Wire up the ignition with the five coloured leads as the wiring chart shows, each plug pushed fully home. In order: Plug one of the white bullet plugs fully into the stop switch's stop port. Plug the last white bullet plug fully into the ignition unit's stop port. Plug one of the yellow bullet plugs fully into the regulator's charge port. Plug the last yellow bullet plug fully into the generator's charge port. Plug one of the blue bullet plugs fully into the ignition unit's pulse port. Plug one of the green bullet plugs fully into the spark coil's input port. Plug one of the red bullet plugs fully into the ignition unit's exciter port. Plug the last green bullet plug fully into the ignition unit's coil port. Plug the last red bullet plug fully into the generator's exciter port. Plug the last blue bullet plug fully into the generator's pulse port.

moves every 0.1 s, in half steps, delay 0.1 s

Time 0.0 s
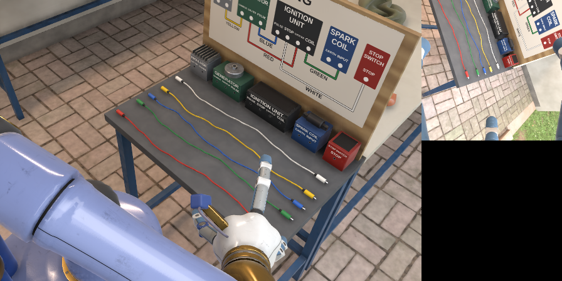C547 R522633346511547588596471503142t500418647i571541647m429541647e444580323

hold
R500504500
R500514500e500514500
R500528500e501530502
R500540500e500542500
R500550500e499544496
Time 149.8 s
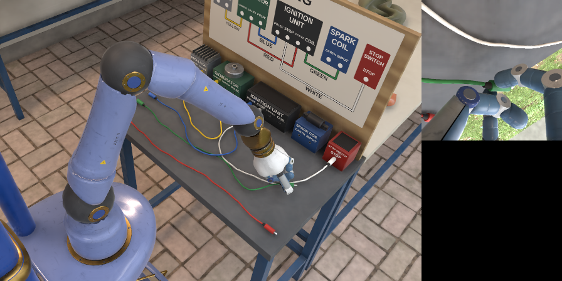C547 R561717421550587494586450490021t500529603i513505633m488504633e469612402

R508498539500462500500
R508498539502462499500
R509500541502462499500
R509500541500462500500
R509502541500462500500
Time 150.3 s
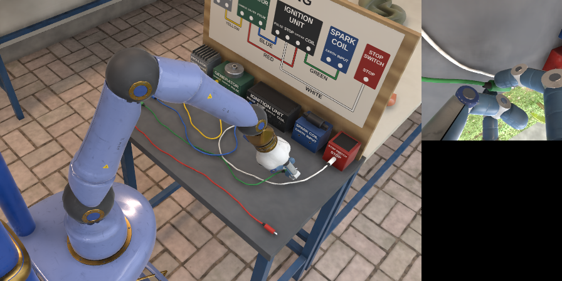C547 R563716432549586512584450521021t500529603i513505633m488504633e472613398

R511504541501462502500
R512506538501462502500
R516510537502462499500
R520510536502462499500
R523510531500464500500
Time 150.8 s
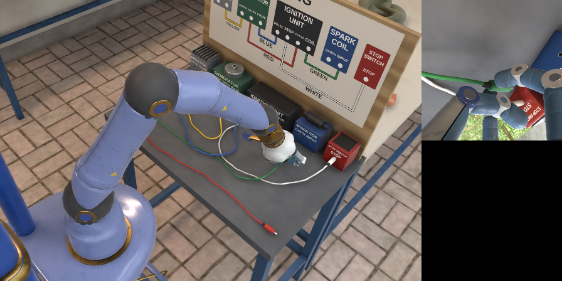C547 R566718445540587529570450551021t500529603i513505633m488504633e484618390

R524512529500470500500
R524516529502482499500
R524516527
R515510517
R505504505500500500500
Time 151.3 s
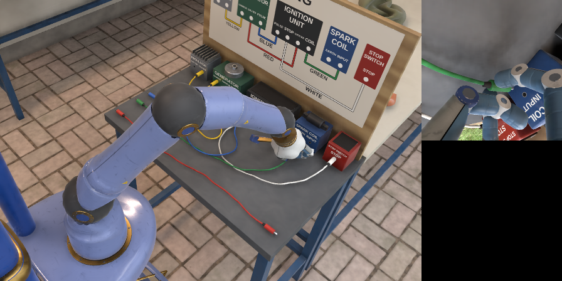C547 R571721452534587536560450563021t500529603i513505633m488504633e493624389

hold
hold
R508494500500502500500
R517490502500504500500
R522492507
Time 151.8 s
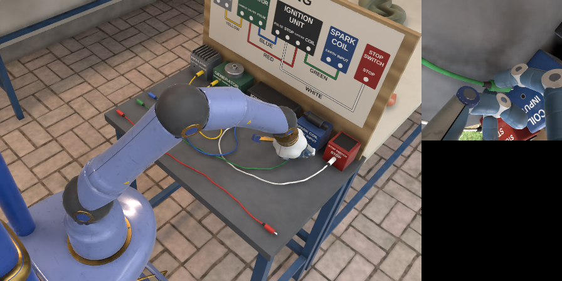C547 R573721453534587536561450562021t500529603i513505633m488504633e494625390

R521494509499504498500
R517496510
R513496509
R508498508
R506498507
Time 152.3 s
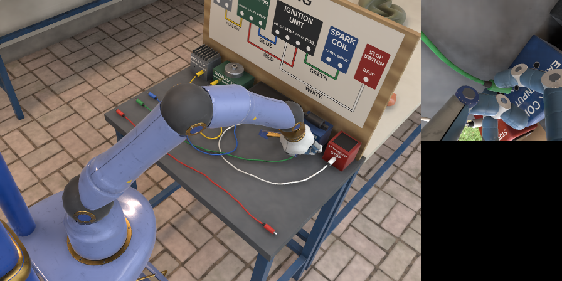C547 R577720455535587535562450561021t500529603i513505633m488504633e496626392

R505500505
R505500505
R503498503503500497500
R501496502505500495500
R502496501505500495500
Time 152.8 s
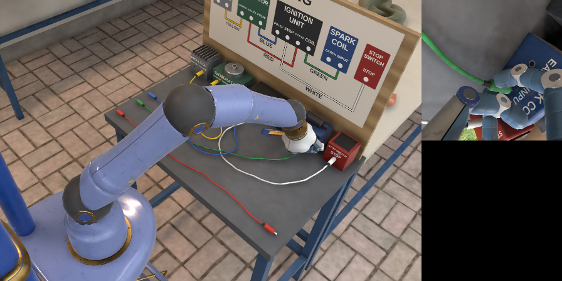C547 R579720456537586536561448560020t500529603i512504633m488503632e497627393

R502498501503500495500
R502498501503500497500
R501498502
hold
hold
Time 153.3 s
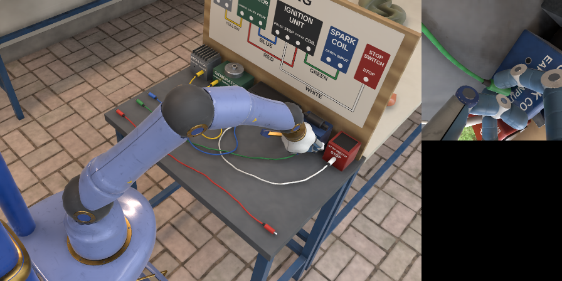C547 R579719457539584538560445559020t500529603i512504632m488503632e496626392

R501500502
R503500503
R505500505
R505500505
hold
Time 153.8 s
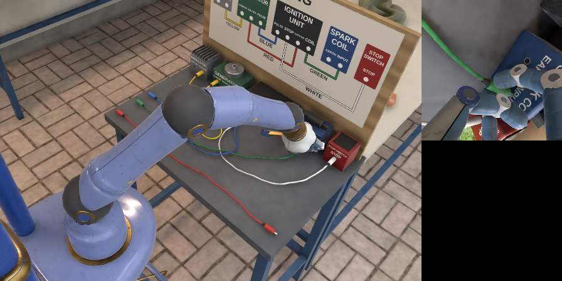C547 R580719457539584538560445559020t500529603i512504632m489503632e497627392

hold
R499498498
R497498495
R497500497
hold
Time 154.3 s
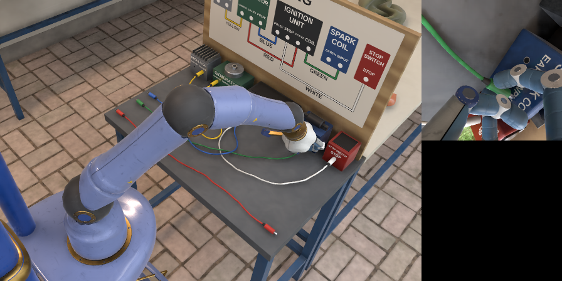C547 R580719457539584538560445559020t500529603i512504632m489503632e497627392

hold
hold
Ri508505501m492505503
Rt500499497i513509507m487509507
Ri512509507m487511507
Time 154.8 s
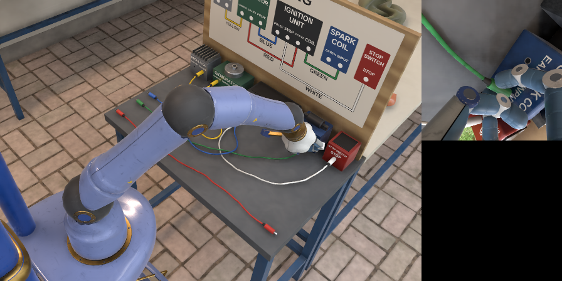C547 R579719457539584538560445559029t500529602i518508634m483507635e497627392

Ri499501504m500502504
Ri493496502m507497502
Ri493496502m507496502
Rt500500501i497498503m503498503
Rt500500502i500500504m499500504
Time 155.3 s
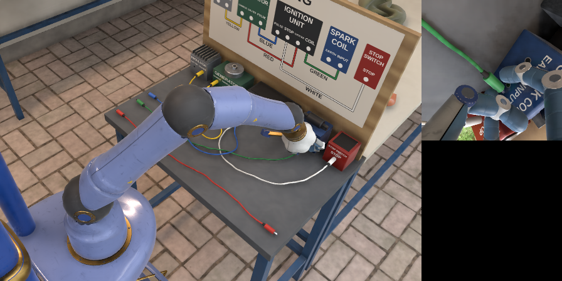C547 R579719457539584538560445559028t500528600i516509641m483509641e497627392

Ri502501503
Rt500501502m498502504
Rm498502503
Rm499502502
Rm501500499
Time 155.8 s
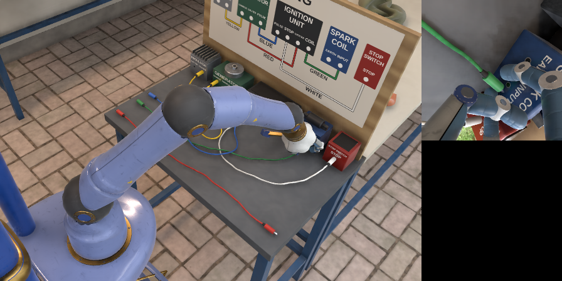C547 R579719457539584538560445559032t500529603i518510644m480510647e497627392

Rm502499498
hold
hold
hold
hold
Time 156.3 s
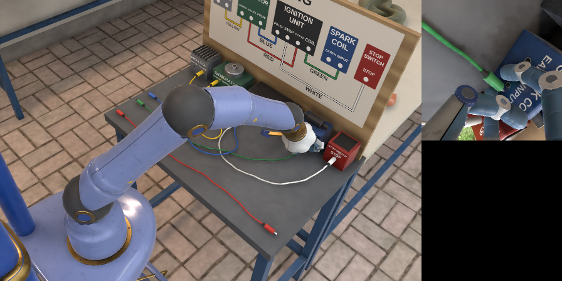C547 R579719457539584538560445559031t500529603i518510644m482510645e497627392

R499488498t500496504i500500497m500500496
R499478496t500471523i502502490m499501488
R499472496501504498500t500453527i502501490
R497472497505510495500t500459521i502501493m498502493
R493476498508514492500t500478507
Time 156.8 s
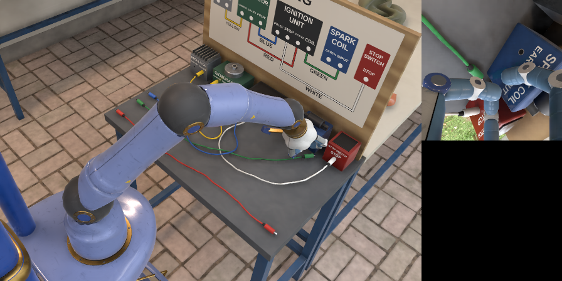C547 R579715456541583538560444557016t500493628i518510634m482510634e495625391

R491482498508514490500t500491503
R494492500505508495500t500497501
R496498501501504498500t500498502
Rt500499500
hold
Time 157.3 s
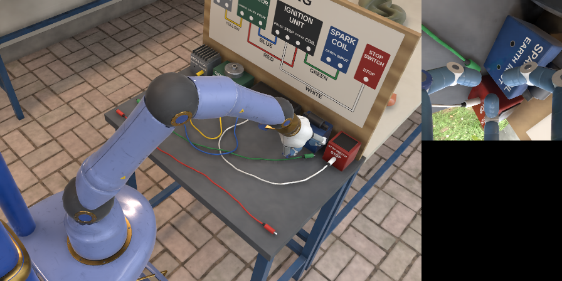C547 R578712456548579538562438549028t500478633i519511633m481511633e489621393

Rt500507503
Rt500509506
R500498500t500515498
Rt500520489
Rt500520488
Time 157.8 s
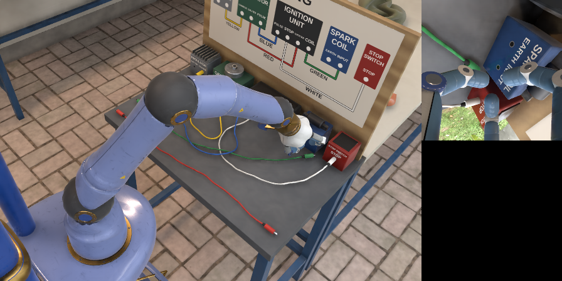C547 R578711456548579538562438549017t500495632i519511633m481511633e489621393

Rt500518487
Rt500517485
Rt500515484
Rt500514483
Rt500510488
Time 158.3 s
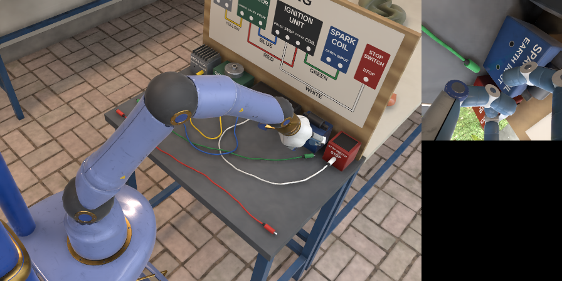C547 R578711456548579538562438549027t500520611i519511633m481511633e489621393

hold
hold
R506510492497502505500
R513518486494506510500
R515520486491510515500t500500501
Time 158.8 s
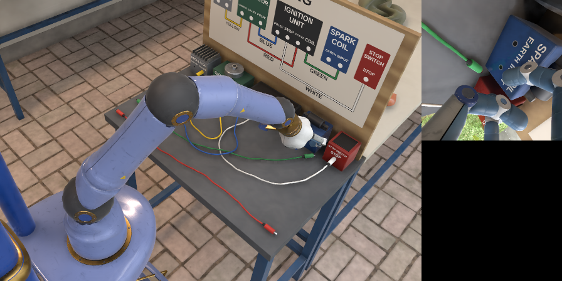C547 R579713455547580537563441549032t500528601i519511633m481511633e490621393

R512514489488512518500
R506506492490508511500
R501502498
hold
R500500500
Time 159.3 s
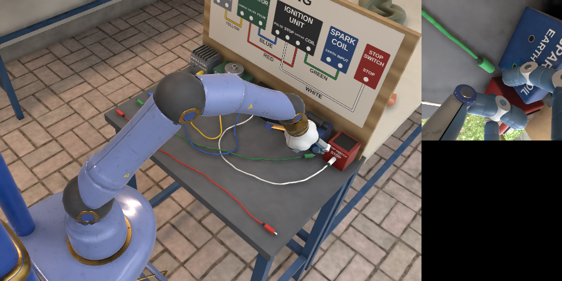C547 R581716453541587528571450549033t500528602i519511633m481511633e493624398

R500502500
R500516500
R501532502501502502500
R501538502
R500538500
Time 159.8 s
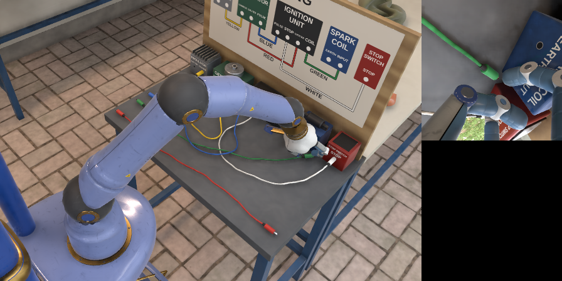C547 R581720453541587528572450548032t500528602i519511633m481511633e494625398

R500532500
R500522500
hold
hold
R500500500
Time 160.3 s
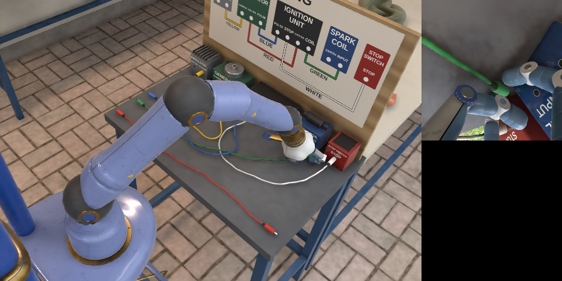C547 R581726453541587528572450548032t500528602i519511633m481511633e497628400

hold
Ri493496502m507496502
hold
Ri493496502m510494497
Ri491495498m511493493
Ri488493491
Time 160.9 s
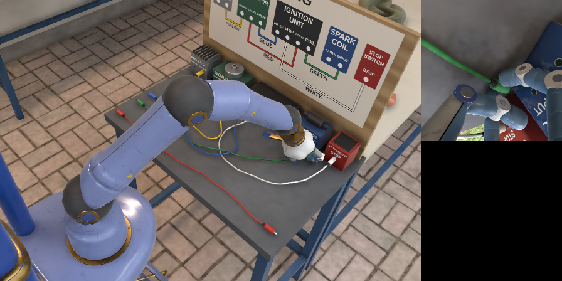C547 R581726454541587528572450548023t500528602i515509635m488506633e496627400

Rm506498496
Rm506501497
Ri490495493m506502498
Ri491495494
Rt500500498i491494494
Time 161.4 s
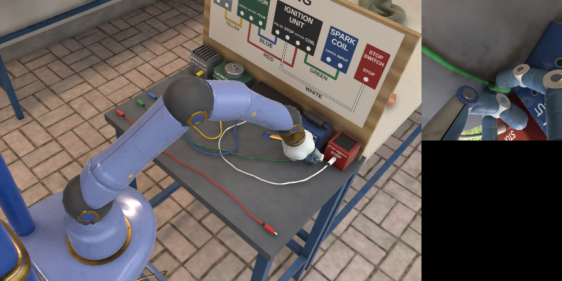C547 R581726453541587528572450548020t500528602i513507633m489503631e496628400

hold
Rm506503498
hold
R499502496
R494494493500498500500
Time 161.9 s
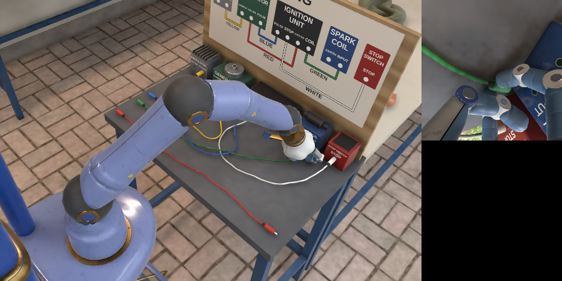C547 R581726453541587528572450548021t500528600i513507633m489503631e496628400

R488486493500494500500
R478480493500484500500
R470482495498476501500
R465488499500474500500e494492454
R468494504500476500500
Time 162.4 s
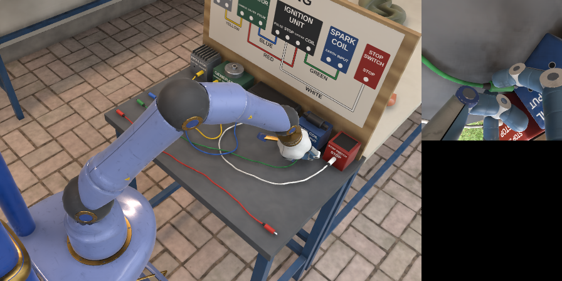C547 R575722452538587532565450557019t500528600i512503632m489505632e494625394

R482496503500484500500
hold
hold
hold
R508498498
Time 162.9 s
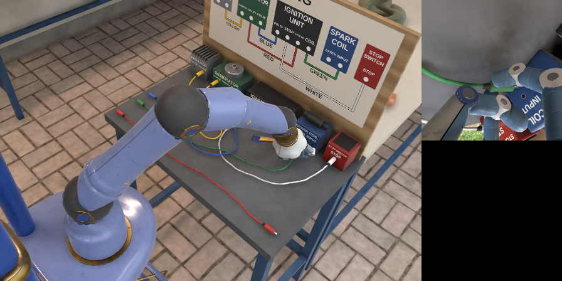C547 R572722453535587536560450563020t500528600i512502632m489506632e494624389

R518498497
R523498500
R522498505
R519498508
R512500507
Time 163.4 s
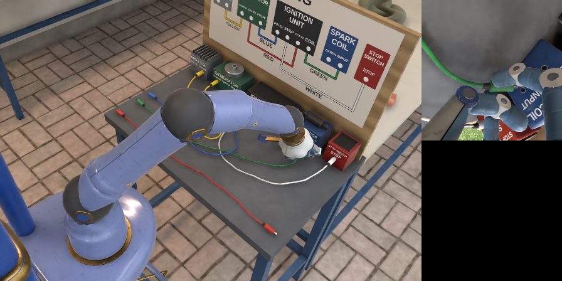C547 R577721453534587536560450563019t500528600i512502632m489506632e497627389

hold
hold
hold
hold
hold
hold
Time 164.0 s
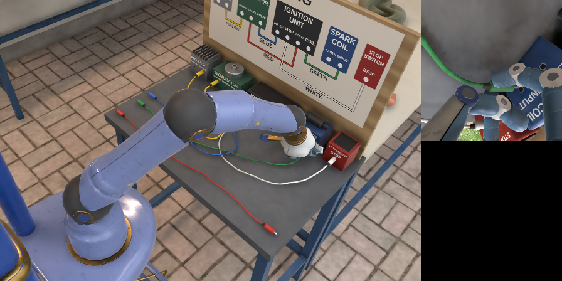C547 R578721454534587536560450563019t500528600i512502632m489506632e498627390

hold
hold
hold
hold
hold
hold
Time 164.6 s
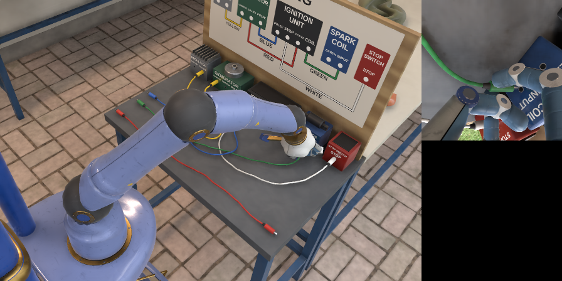C547 R578721454535587536560450563019t500528600i512502632m489506632e498627390

hold
hold
Rt500500501
hold
Rt500500502
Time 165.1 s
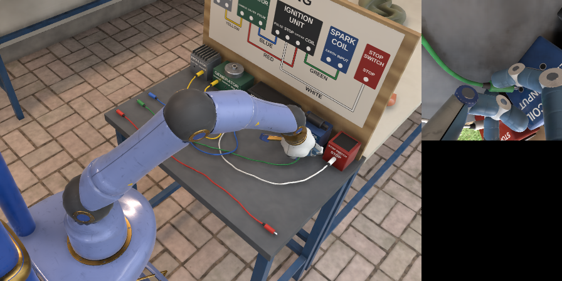C547 R578721454535587536560450563019t500528600i512502632m489506632e498627390

hold
hold
hold
hold
hold
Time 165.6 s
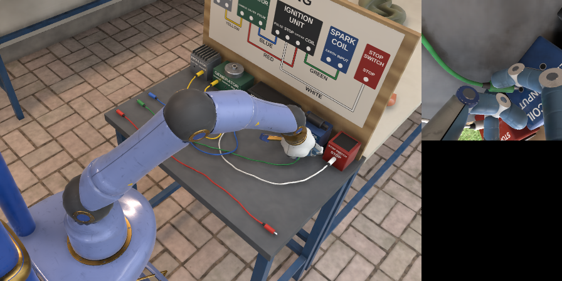C547 R578721454535587536560450563019t500528602i512502632m489506632e498627390

hold
hold
hold
hold
hold
hold
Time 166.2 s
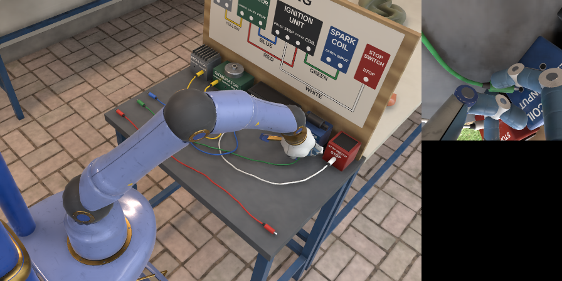C547 R578721454535587536560450563019t500528602i511502631m489506632e498627390

hold
hold
hold
hold
hold
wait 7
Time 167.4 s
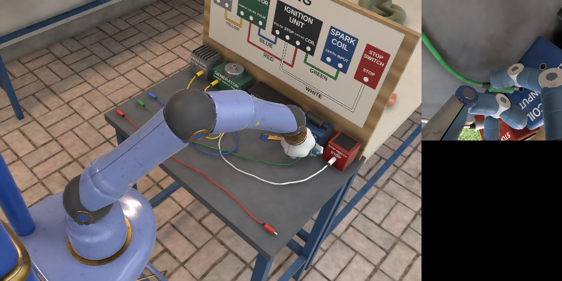C547 R578721454535587536560450563019t500528602i511501631m489506632e498627390

hold
hold
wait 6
R502498501495508505500
R503498505492518508500
R504498507491518506500
